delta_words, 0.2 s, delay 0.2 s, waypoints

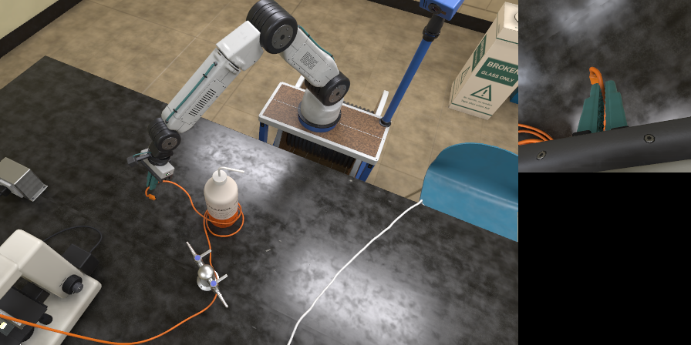R -320 1003 606, -33 92 -22, -72 -9 69, 5. Camera 1910, 3 83 55, 100 -4 0

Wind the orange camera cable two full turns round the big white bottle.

R left 12 down 6 away 22 cw 2 tipleft 1 close 5
